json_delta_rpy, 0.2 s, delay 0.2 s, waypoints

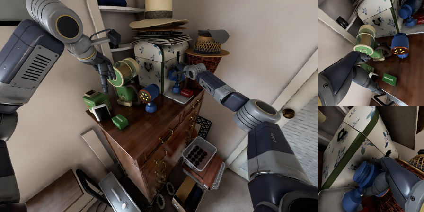R 837 -219 149, 59 10 -80, 79 14 60, 80, tips 15 0 125, 21 95 126, 4 96 126, -12 96 121, -28 94 108. L 543 135 250, 1 0 -100, -100 -1 -1, 96, tips 15 12 123, 21 -106 124, 4 -106 125, -13 -107 122, -28 -104 102. Camera 123 -38 448, 78 -6 -62, -9 -100 -2

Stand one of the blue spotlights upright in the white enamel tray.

{"right": {"position": {"x": -0.9, "y": 1.1, "z": -8.7}, "grip": 0.68, "thumb": {"thumb_x": 2.0, "thumb_y": 32.0, "thumb_z": -2.0}, "index": {"index_x": -0.5, "index_y": -17.7, "index_z": 0.9}, "middle": {"middle_x": -0.7, "middle_y": -6.7, "middle_z": -0.2}, "ring": {"ring_x": -0.8, "ring_y": -4.3, "ring_z": 0.2}, "little": {"little_x": 0.4, "little_y": -1.1, "little_z": 0.7}}, "left": {"position": {"x": -0.8, "y": 0.2, "z": 0.0}, "rotation": {"roll": 0.0, "pitch": 0.3, "yaw": -0.1}}}
